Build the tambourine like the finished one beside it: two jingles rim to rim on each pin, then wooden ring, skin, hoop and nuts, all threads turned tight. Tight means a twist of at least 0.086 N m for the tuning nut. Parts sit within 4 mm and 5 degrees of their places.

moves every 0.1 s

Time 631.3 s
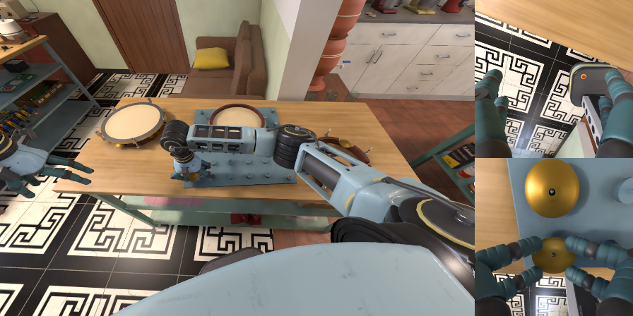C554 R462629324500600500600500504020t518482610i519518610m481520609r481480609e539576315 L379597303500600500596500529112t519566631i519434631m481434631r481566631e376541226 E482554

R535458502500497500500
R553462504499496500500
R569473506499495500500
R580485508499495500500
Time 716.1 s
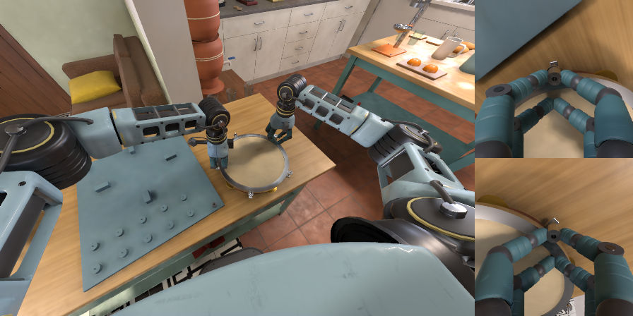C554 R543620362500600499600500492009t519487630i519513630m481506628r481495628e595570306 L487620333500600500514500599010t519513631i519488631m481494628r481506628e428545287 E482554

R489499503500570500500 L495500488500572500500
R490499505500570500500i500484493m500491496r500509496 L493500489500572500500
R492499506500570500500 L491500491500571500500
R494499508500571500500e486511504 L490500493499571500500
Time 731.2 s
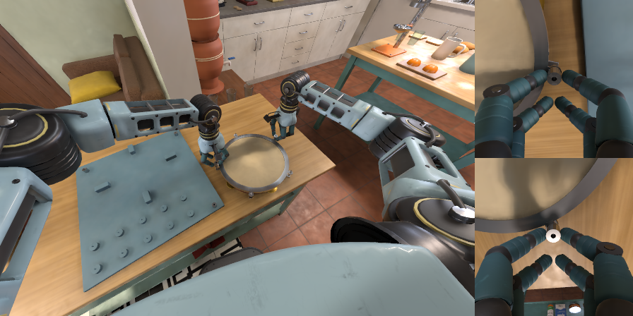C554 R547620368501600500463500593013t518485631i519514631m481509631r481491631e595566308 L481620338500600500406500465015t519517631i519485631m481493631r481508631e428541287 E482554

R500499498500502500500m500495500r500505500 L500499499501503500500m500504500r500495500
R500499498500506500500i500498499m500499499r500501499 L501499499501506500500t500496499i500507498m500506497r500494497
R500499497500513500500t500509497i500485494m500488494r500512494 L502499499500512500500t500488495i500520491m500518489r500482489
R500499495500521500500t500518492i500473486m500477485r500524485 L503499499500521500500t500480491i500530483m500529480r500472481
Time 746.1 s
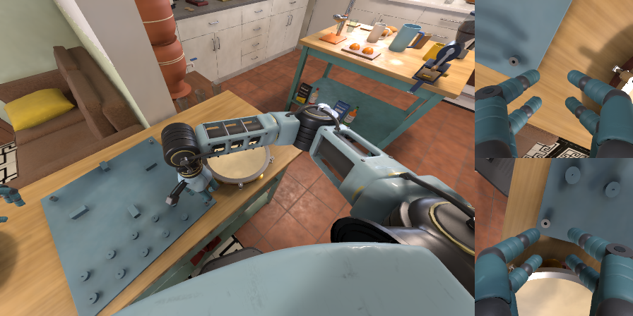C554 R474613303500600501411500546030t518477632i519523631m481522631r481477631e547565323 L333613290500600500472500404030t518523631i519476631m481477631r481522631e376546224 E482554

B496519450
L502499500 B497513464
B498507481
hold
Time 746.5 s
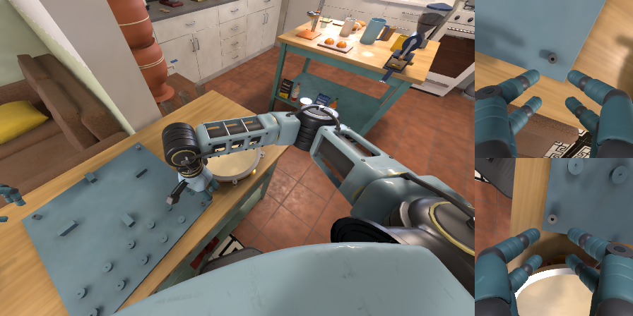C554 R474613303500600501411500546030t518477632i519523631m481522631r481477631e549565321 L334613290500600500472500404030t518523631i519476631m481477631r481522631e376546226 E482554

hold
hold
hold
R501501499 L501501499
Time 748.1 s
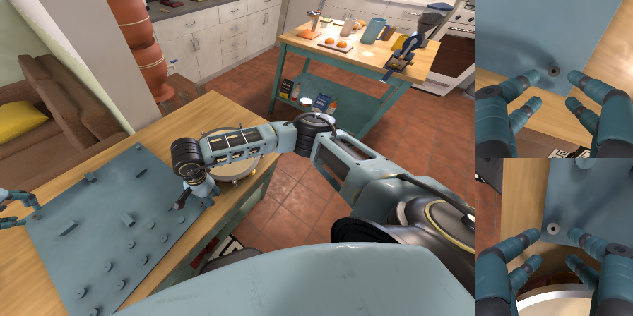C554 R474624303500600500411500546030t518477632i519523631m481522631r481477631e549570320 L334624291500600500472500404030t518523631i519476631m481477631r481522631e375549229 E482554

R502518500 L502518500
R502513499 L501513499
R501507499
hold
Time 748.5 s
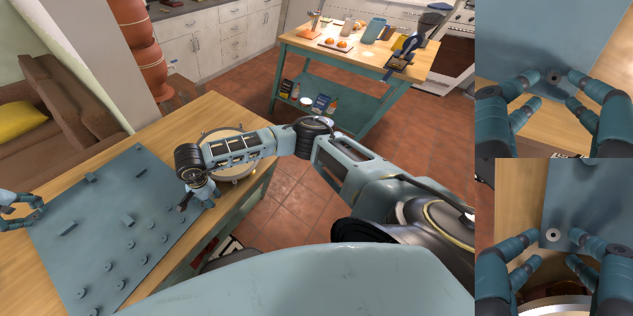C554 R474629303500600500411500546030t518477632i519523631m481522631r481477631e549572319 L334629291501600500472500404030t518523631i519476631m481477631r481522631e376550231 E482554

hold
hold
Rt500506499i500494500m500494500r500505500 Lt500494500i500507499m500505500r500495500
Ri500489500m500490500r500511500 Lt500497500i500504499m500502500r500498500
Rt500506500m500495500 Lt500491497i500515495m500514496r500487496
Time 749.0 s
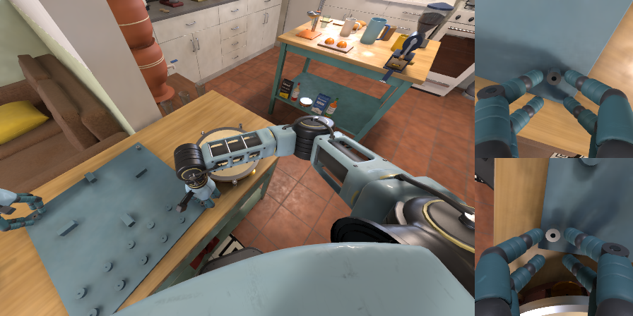C554 R474629303500600500411500546021t518481631i519519631m481518631r481481631e549572319 L334629291501600500472500404023t518519631i519480631m481480631r481520631e376550231 E482554

Rt500505500i500495500m500495500r500505500 Lt500495500i500504500m500504500r500496500
Rt500504500i500497500m500496500r500503500 Li500503501m500503501
Rt500503499i500495498m500494498r500505498 Lt500504501i500495502m500501502r500500502
Rt500510496i500483492m500484493r500516493 Lm500503501r500498501
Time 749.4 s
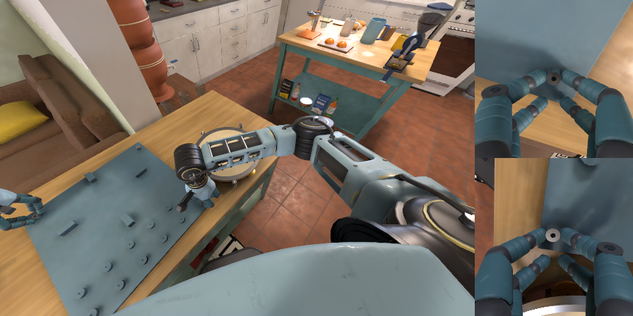C554 R474629303500600500411500546012t518485631i519513631m481511630r481489630e549572319 L334629291501600500472500404018t518517631i519483631m481485631r481515631e376550231 E482554

Rt500516492i500474486m500477487r500524487 Lr500497501
Rt500515493i500477488m500482490r500519490 Lt500490497i500513495m500511495r500490496
Ri500478489m500485492r500515492 Lt500496500i500505500m500501500r500498500
Rt500513495i500478490m500486493r500514493 Lt500497501
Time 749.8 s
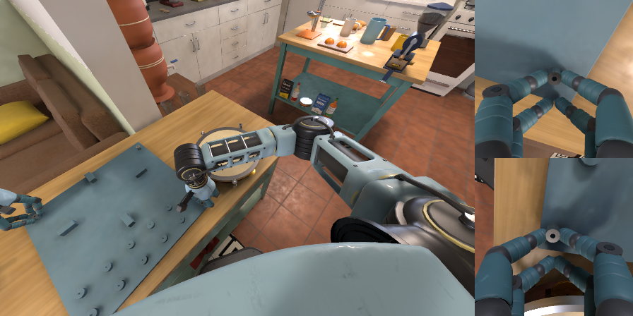C554 R474629303500600500411500546009t518487630i519512630m481506628r481495628e549572319 L334629291501600500472500404013t518515630i519486630m481491629r481510630e376550231 E482554

Lt500497499i500506498m500505498r500495498
Lt500488495i500519491m500518491r500482491
Lt500483491i500526485m500525485r500475485
Rt500512495i500480490m500488494r500512494 L502498499t500486493i500522488m500519489r500481489
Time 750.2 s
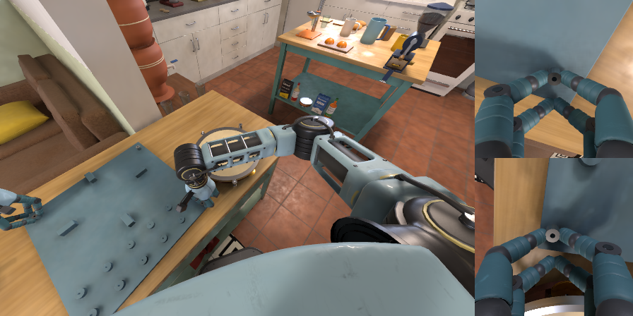C554 R474629303500600500411500546009t518486630i519512631m481506628r481495628e549572319 L334629291501600500472500404009t518513629i519488630m481495628r481505628e376550231 E482554

R502498499i500481491r500511494 L502493499i500522489m500518490r500482490
R502496499t500511496m500489495r500511495 L503486500t500487495i500521490r500482491
R502493500i500482492r500510495 L508473505500502500500
R501489501m500490495 L516461511500505500500
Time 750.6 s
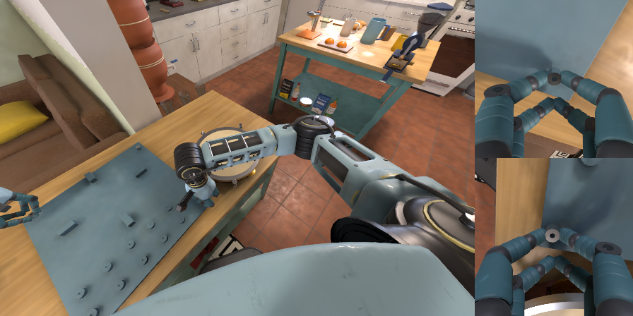C554 R475628303500600500411500546009t518486630i519512631m481506628r481495628e550571319 L335624292501600500471500404009t518513630i519488630m481495628r481505629e376549229 E482554

R502482503t500510496i500483492 L530456521500509500500t500487495m500517491r500483491
R503476506r500509495 L544460530500512500500t500488495i500519490m500516491r500484491
R505472511i500484493m500491496r500509496 L557472540500513500500t500489495i500518491m500515492r500485492
R507470517 L566484546500514500500t500490496i500517492m500514493r500486493e504491525
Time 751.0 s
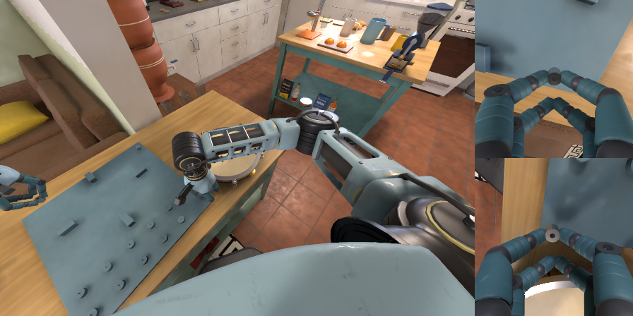C554 R475621306500600500411500546009t518486630i519512631m481506628r481495628e550568320 L349613302500600500459500409009t518513630i519488630m481495629r481505629e375546230 E482554

R509472524 L570493549500514500500r500487493e507490533
R511475530501499500500 L572497550501514500500i500516493
R513482535 L573499550501514500500m500513493
R515487540 L573499550500514500500t500491496r500488493
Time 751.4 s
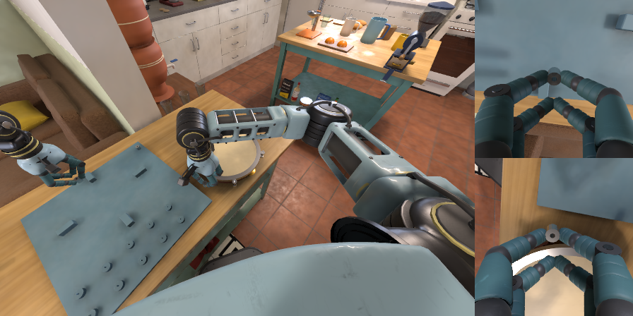C554 R478612315500600500411500545009t518486630i519512631m481506629r481495628e554563322 L372611318499600500445500416010t518513630i519488630m481494629r481505629e378542240 E482554

R516494542t500509497i500485493m500492496r500508496 L574499550500514499500
R516497542 L574499550500514499500
R515499538500499500500 L573499550501514499500
R512499532 L570499548501514500500
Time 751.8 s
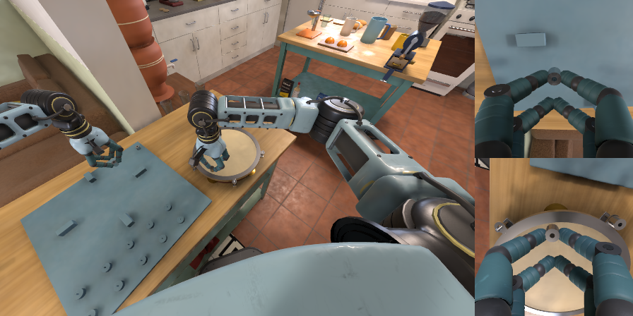C554 R483611327500600500411500545010t518486631i519512631m481506629r481495628e559561322 L393611332500600499434499425010t518513630i519488630m481494629r481506629e386541257 E482554

R509499523r500507497 L559499539501512500500t500490496i500517492m500514493r500486493
R506499515i500486494 L545499529501509500500
R504499508 L527499517
hold
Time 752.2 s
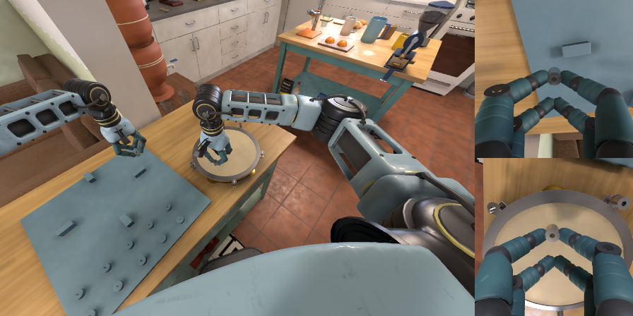C554 R485611334500600500410500544010t518486631i519512631m481506629r481495629e560560322 L409611343499600500426500433010t518513630i519488630m481495629r481506629e394542268 E482554

L505500502
Rt500508497m500493497
hold
L501499499
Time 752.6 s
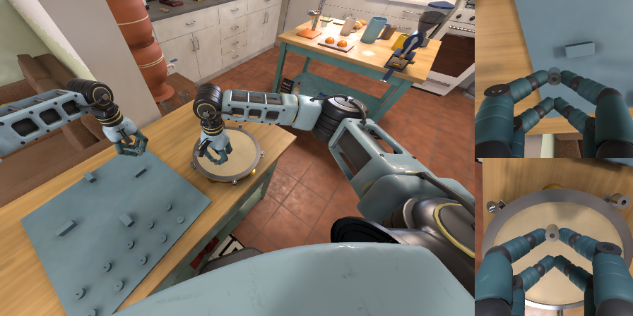C554 R485611334500600500410500545010t518486631i519512631m481507629r481495629e561560322 L410611344500600500426500433010t518513630i519488630m481495629r481506629e395542269 E482554

B502498495
B506491482
B512482464
B517473449
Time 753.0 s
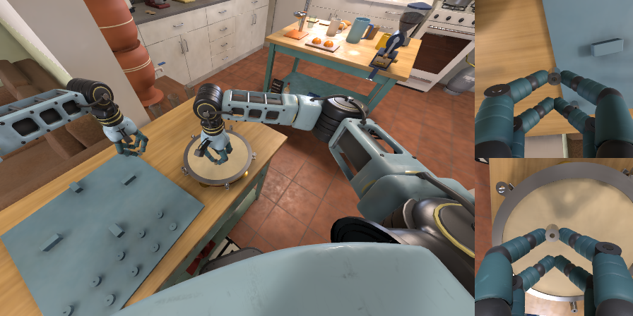C554 R486611335500600501410500544010t518486631i519512631m481507629r481495629e559561323 L411611345500600501426501433010t518513630i519488630m481495629r481506629e395543267 E482554

B521469441
B521468440
B518472446
B513479459
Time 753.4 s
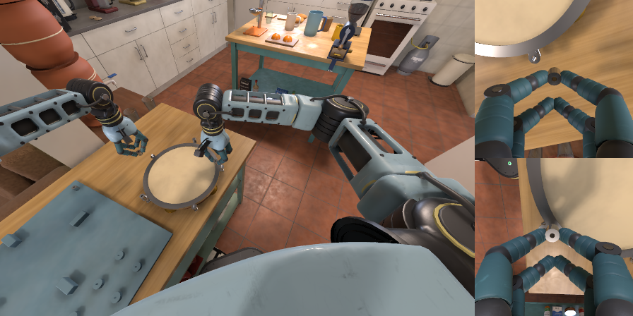C555 R485612333500600500410500545010t518486631i519512631m481507629r481495629e560560320 L410611343500600500426500433010t518513630i519488630m481495629r481506629e395542267 E482554

B507489477
hold
Lm500513493r500487493
hold
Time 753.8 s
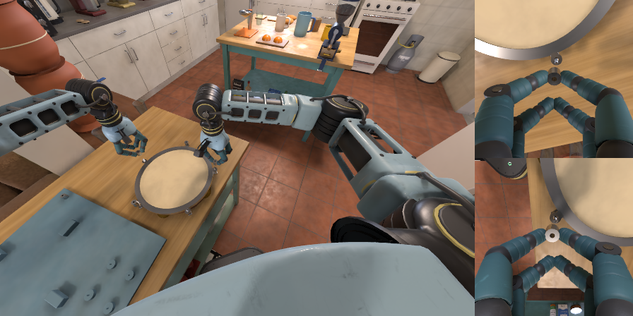C554 R485611334500600500410500544010t518486631i519512631m481507629r481495629e561560322 L410611344500600501426500433010t518513630i519488630m481495629r481506629e395542269 E482554

hold
hold
hold
hold
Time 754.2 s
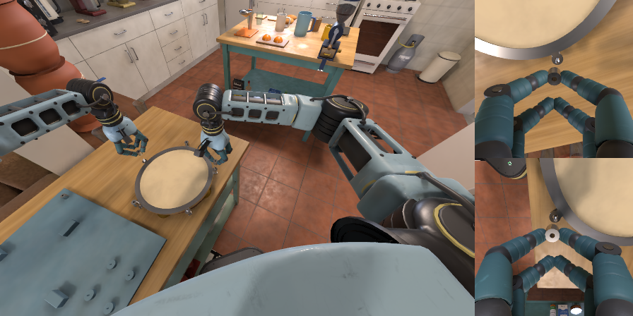C554 R485611334500600500410500544010t518486631i519512631m481507629r481495629e560560322 L410611344500600500426500433010t518513630i519488630m481495629r481506629e395542269 E482554

hold
R497503498500493500500 L500503495500493500500
R495507498500487500500 L501508493500486500500
R494511498500484500500 L501511491500483500500
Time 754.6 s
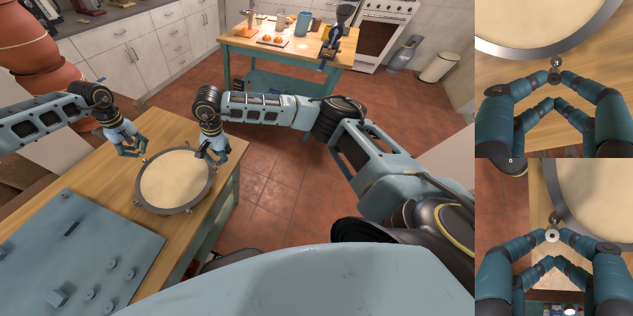C554 R484612334500600500408500539010t518486631i519512631m481507629r481495629e560561322 L410612343500600500430500429010t518513630i519488630m481495629r481506629e395543269 E482554

R494511497500485500500 L500511492500484500500
R496507498500490500500 L500507494
hold
R500501499 L501500498500498500500
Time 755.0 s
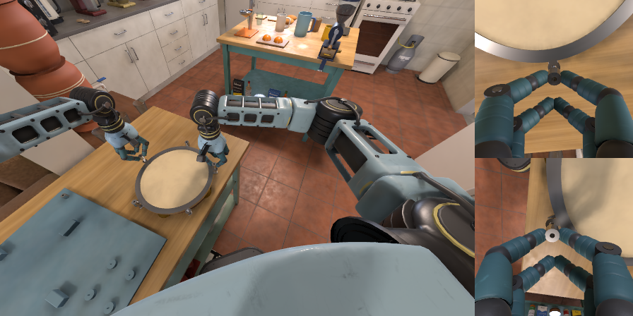C554 R482615333500600500404500527010t518486631i519512631m481507629r481495629e558562322 L410615341500600500441500420010t518513630i519488630m481495629r481506629e394543268 E482554

hold
L501499499
hold
hold
hold
L500500499
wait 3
R502501499500499500500 L501501499
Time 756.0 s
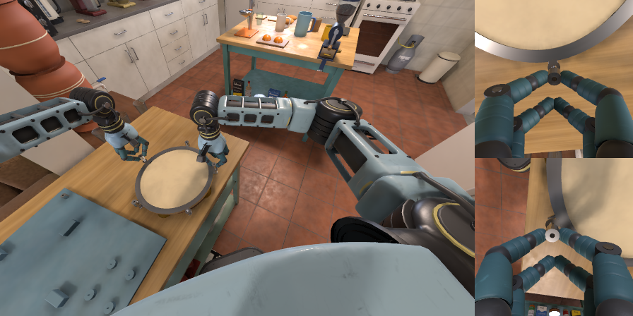C554 R482615333500600500404500526010t518486631i519512631m481507629r481495629e558562322 L410615341500600500441500419010t518513630i519488630m481495629r481506629e394544268 E482554

R502503499 L502502499
R502506500 L502504499
R501507500 L502505499
L501504499
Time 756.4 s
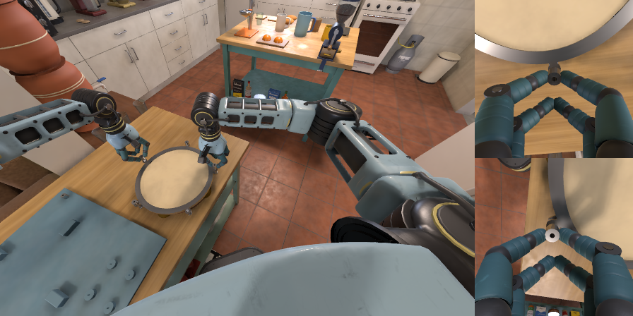C554 R483617333500600500403500526010t518486631i519512631m481507629r481495629e558562322 L410617341500600500441500419010t518513630i519488630m481495629r481506629e394544268 E482554

R501502499
hold
hold
hold
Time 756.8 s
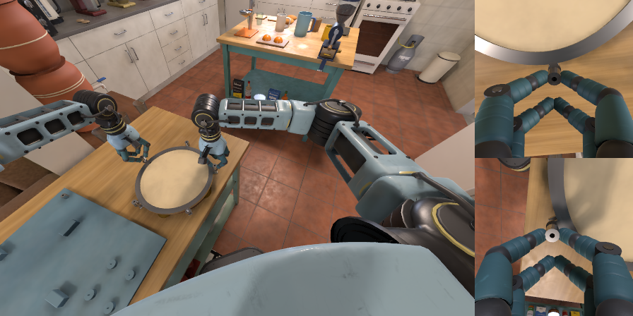C554 R483618333500600500403500526010t518486631i519512631m481507629r481495629e558563322 L410617341500600500441500419010t518513630i519488630m481495629r481506629e394544268 E482554

R501502499 L501503499
R501505499500501500500 L501505499500501500500
R502505499500505500500 L502505500500506500500
R503503499500514500500 L502502501500514500500
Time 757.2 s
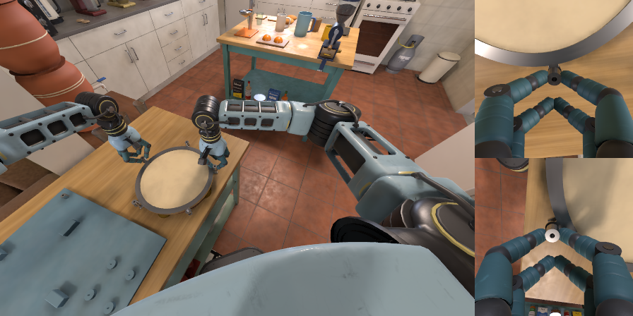C554 R483619333500600500404500528010t518486631i519512631m481507629r481495629e559563321 L410619341500600500438500421009t518513630i519488630m481495629r481506629e394545268 E482554

R506501497500532500500t500507498i500488495m500495498r500505498 L505500502500532500500
R508501495500551500500i500487494m500494497r500506497 L507500503500549500500
R509501493500564500500t501508497i500486494m500493497r500507497 L510500504500562500500
R509501491500570500500 L511500503500568500500
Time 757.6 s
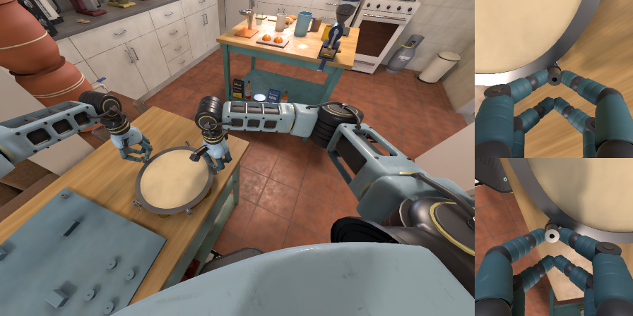C554 R485619332500600500433500574010t518485631i519511630m481507629r481495629e560564321 L412619343500600500407500464009t518513630i519488630m481495629r481506629e395546269 E482554

R507501489500572500500i500487494r500506497 L512500501500571500500
R505501488500573500500 L512500499500572500500
R502500487500574500500 L512500496500572500500
R500500487500574499500t500509497i500486494m500492496r500507496 L511500494500572500500
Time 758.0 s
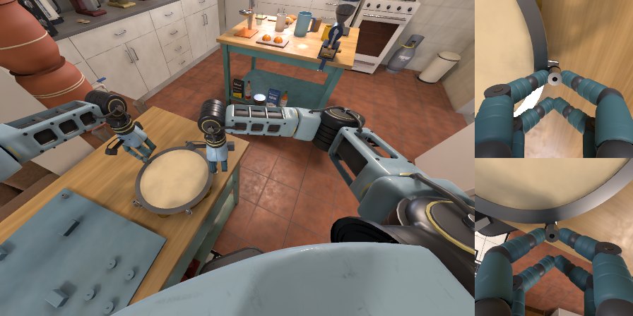C554 R486619329500600500507500600009t519485631i519511630m481507629r481495629e562567320 L415619343500600500409500542009t519514630i519488630m481495629r481506629e396547270 E482554

R497500487500574499500r500508496e495514496 L510500492500571500500e498499498
R495500488500573500500 L508499491500571500500i500517492m500515493r500486493e497499497
R492500490500573500500 L507499490500571499500e497498497
R491500491500573500500 L505499489500571499500
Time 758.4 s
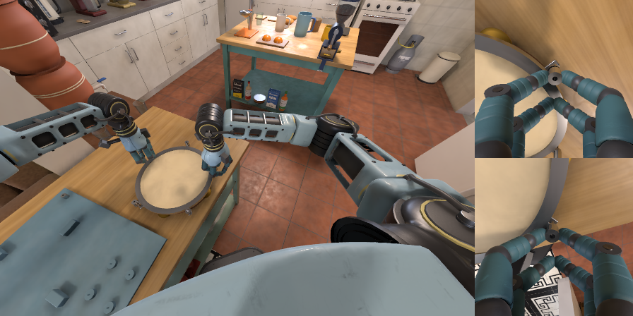C554 R485619325500600500577500563009t519486631i519511630m481507629r481495628e561571319 L418619340500600500466500594009t519514630i519488630m481495629r481506629e395547269 E482554

R489500494500574500500 L502499488500571500500
R488500495500574500500 L500499488500572500500
R488500498500574500500 L498499489500572500500
R488500500500573500500e486505498 L497499489500572500500i500516493m500513493r500486493
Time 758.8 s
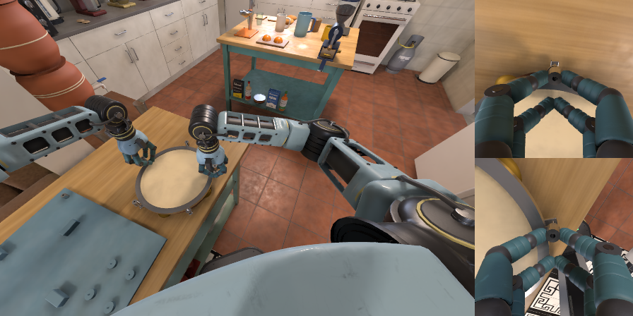C554 R481619324500600499599500486009t519486631i519512631m481507629r481495628e557575318 L418619336500600500545500590009t519514630i519488630m481495629r481506629e392547267 E482554

R489500503500573500500e487502499 L495499491500571500500
R490500505501573500500t500507497m500493497r500506497 L493499492500571500500
R492500507501573500500 L492499494500571500500t500491497m500512493r500487493
R494500508500573500500e491499500 L491499496500572500500t500492497i500516493r500488494
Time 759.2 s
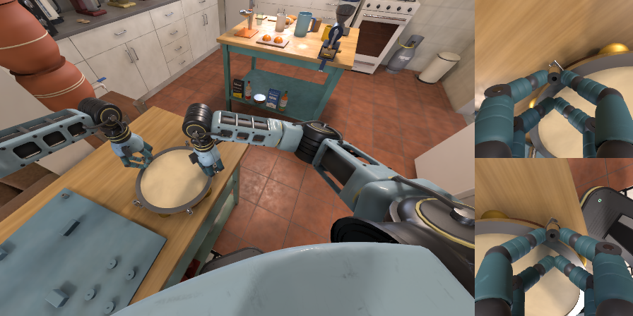C554 R478619326500600500558500418010t519486630i519512631m481507629r481495628e554576317 L415619334500600500595500531010t519513630i519488630m481495629r481506629e390547264 E482554

R496500510500573500500 L491499498500572500500i500515493m500511494
R498500511500573500500t500509497i501484493m500492496r500508496 L490499500500572500500r500489494
R501499511500573500500m500491496r500509496e497501499 L491499502500572500500e501500501
R503500511500573500500i501483492m500491495e500499500 L492499504500572500500
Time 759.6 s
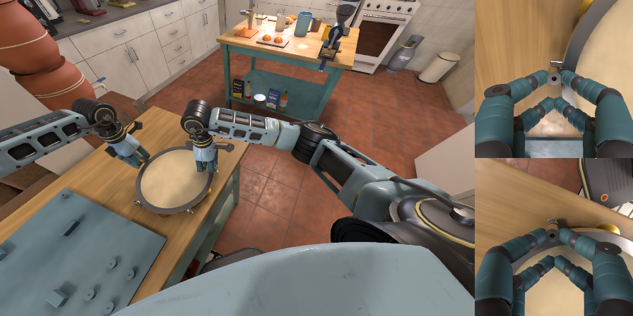C554 R477619330500600500480500402009t519486631i519511631m481506629r481495628e552576317 L412619334500600500588500453010t519513630i519487630m481495629r481506629e389548262 E482554

R506499510501573500500i501483492 L493499506500572500500
R508499509501573500500i501484493 L494499508500572500500
R510499507501573500500 L496499509500571500500
R510500505500569500500 L498499509500568500500
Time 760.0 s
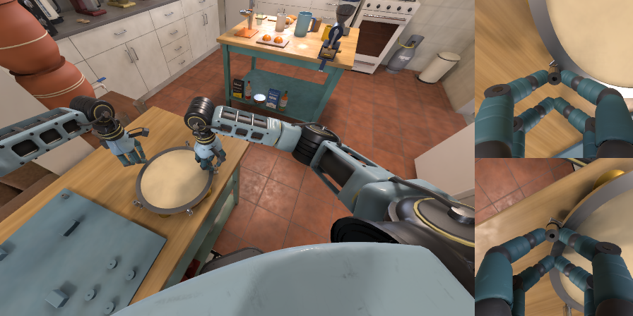C554 R479619333500600500415500448010t518485631i519511631m481506628r481495628e553577316 L409619337501600500528500404010t519513630i519488630m481495629r481506629e390549264 E482554

R508499503500550500500i501485493m500492496r500508496 L500499506501549501500
R505499501500528500500 L500499503501528501500
hold
Ri501486494
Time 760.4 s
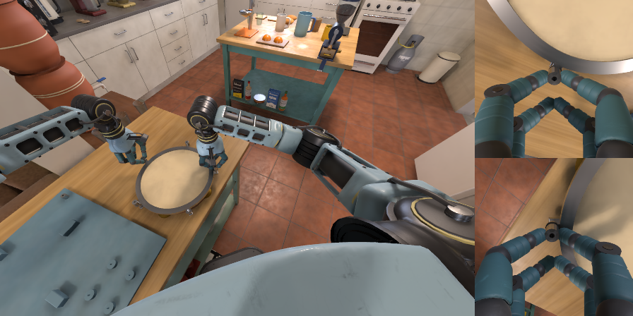C554 R481619333500600500402500479009t518485631i519511631m481506628r481495628e553579315 L409619339500600500494500400010t519513630i519488630m481495629r481506629e391549265 E482554

hold
Ri501486494m500493497
Rt500505498i501493497m500496498r500504498 Lt500496499i500508497m500506498r500494498
R501499499500498500500t500499500i500499500m500499500r500499500 L501498498500498500500t499500500i500499500m500499500r500499500
R500497499500494500500t500498500i500502500m500502500r500498500 L501496498500494500500t500502500i500498500m500498500r500502500
R499496498500488500500t500496500i500504500m500504500r500496500 L501495497500488500500t500504500i500496500m500496500r500504500
